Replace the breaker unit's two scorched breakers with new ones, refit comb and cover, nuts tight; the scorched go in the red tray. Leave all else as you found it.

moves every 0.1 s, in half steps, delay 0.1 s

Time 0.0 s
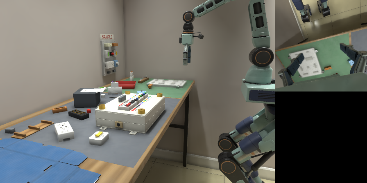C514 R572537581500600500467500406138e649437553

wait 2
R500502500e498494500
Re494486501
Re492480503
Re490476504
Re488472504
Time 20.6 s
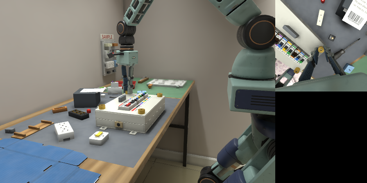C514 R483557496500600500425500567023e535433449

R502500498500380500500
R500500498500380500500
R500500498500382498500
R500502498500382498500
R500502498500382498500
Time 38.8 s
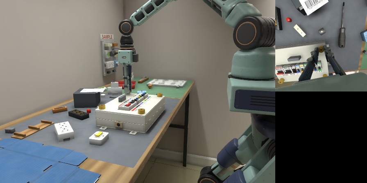C514 R484556497500600501522499598023e559441491

R500494500
hold
hold
R502500500500516500500e500504502
R500502500500544498500
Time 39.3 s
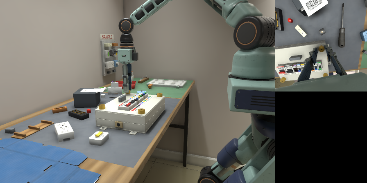C514 R483554497499600501522500597034e559440490

R500502500498572498500
R500502500500592500500
R502502500500604500500
R500502500500608500500
R500504500500608500500
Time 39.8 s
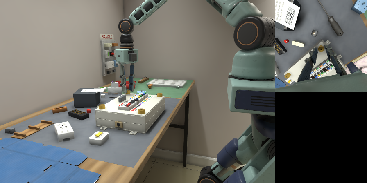C514 R483555496499600500579500561034e556437486

R500504500500608498500
R500502500500606498500
R498502502500608500500
R500502500500596500500
R500502500500578500500
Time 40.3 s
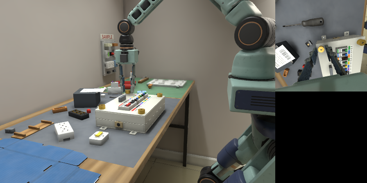C514 R483556496499600500594501465034e551434477

R500500500500550500478
hold
hold
hold
R500502500500500498500
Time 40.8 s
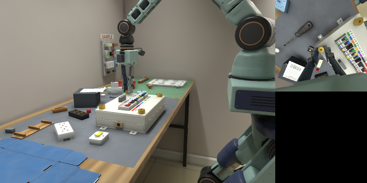C514 R483556496499600500573501432024e550433474

hold
R500502500500500500500
hold
R502502500500484500500
R502500500500456500500
